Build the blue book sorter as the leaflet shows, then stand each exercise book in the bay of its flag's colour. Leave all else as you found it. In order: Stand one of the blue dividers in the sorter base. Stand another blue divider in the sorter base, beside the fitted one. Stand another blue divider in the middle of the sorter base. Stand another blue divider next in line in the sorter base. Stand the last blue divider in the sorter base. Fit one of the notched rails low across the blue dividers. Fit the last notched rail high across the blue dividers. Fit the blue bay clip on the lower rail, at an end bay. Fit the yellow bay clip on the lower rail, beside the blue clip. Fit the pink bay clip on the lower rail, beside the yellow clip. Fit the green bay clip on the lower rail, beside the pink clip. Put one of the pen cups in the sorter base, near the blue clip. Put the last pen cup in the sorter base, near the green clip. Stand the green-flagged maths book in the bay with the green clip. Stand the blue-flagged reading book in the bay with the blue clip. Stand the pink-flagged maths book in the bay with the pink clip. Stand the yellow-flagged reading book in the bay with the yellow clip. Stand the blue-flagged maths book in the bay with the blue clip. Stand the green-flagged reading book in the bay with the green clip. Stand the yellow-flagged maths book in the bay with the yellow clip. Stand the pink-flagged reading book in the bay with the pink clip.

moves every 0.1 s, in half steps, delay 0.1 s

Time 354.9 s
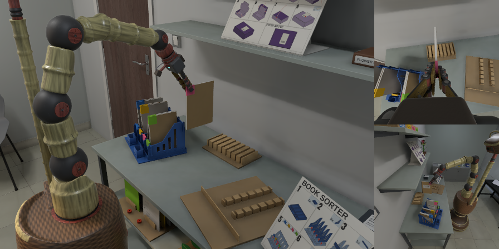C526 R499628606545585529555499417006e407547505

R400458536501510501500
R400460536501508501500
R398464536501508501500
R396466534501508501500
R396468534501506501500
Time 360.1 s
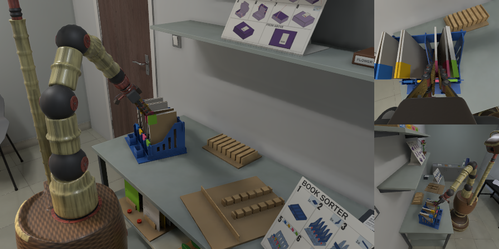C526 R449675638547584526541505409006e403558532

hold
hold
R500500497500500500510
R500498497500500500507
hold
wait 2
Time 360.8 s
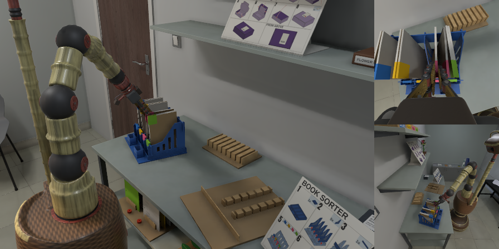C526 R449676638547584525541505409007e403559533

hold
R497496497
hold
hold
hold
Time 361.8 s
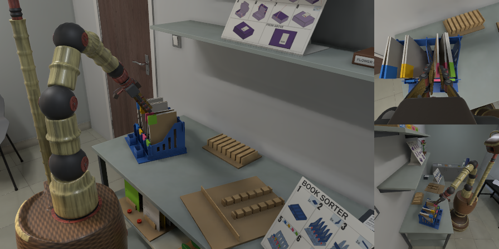C526 R448666637547584525541505409013e402556529

R438464470500500500540
R427480466500500500540
R427484466500500500540
R441486473500500500540
R456490478499500501534
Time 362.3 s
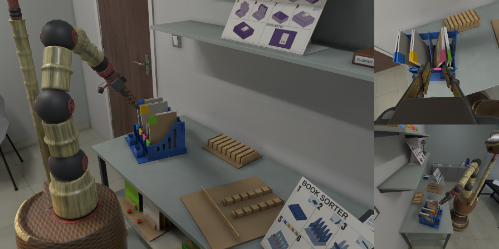C526 R432657630548584526541505409040e397552518

R471494486
R483494491
hold
R497496497
hold
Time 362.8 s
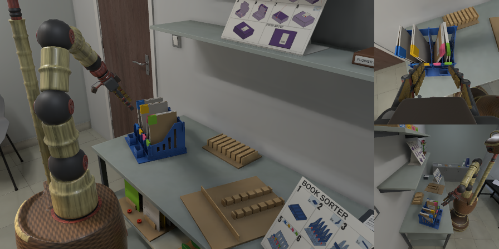C526 R427657628547584526541505409070e396551515

hold
hold
hold
hold
hold
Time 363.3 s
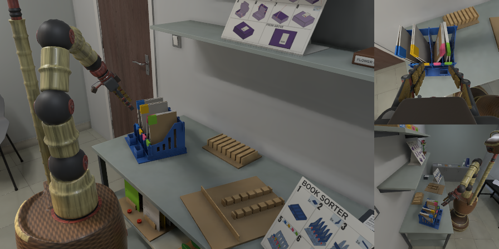C526 R427657628547585525541505409070e396551515

hold
hold
hold
hold
hold
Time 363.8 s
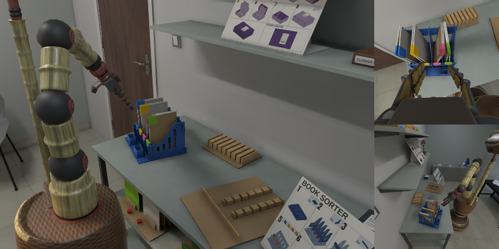C526 R427657628547585525541505409070e396551515

done
